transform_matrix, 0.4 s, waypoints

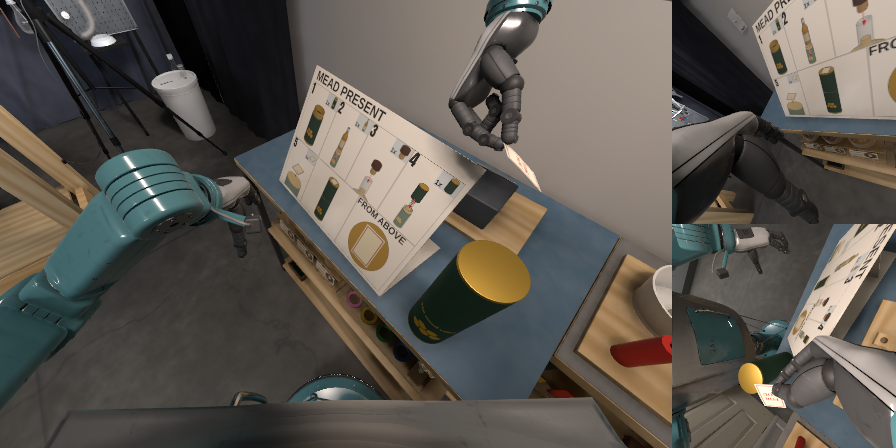R 406 -203 325, -94 -17 -28, 18 45 -87, 0, tips 16 43 123, 17 53 124, 7 45 63. L 433 159 124, 0 0 -100, -100 0 0, 96, tips 15 12 123, 21 -106 124, 4 -106 125. Base. Camera 162 -1 498, 58 -1 -81, -2 -100 0
right matrix: -0.274 0.183 -0.944 0.406 0.876 0.452 -0.167 -0.203 0.396 -0.873 -0.285 0.325; gripper: 0.000; thumb: 0.016 0.043 0.123; index: 0.017 0.053 0.124; middle: 0.007 0.045 0.063
left matrix: 0.001 -1.000 0.000 0.433 -1.000 -0.001 0.000 0.159 0.000 0.000 -1.000 0.124; gripper: 0.096; thumb: 0.015 0.012 0.123; index: 0.021 -0.106 0.124; middle: 0.004 -0.106 0.125
base: 0.000 0.000 0.000

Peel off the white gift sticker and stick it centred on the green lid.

right matrix: -0.690 -0.041 -0.723 0.345 0.620 0.483 -0.619 -0.172 0.375 -0.875 -0.308 0.321; thumb: 0.017 0.052 0.119; index: 0.018 0.045 0.121; middle: 0.007 0.045 0.064
left matrix: 0.000 -1.000 0.000 0.433 -1.000 0.000 0.000 0.159 0.000 0.000 -1.000 0.124
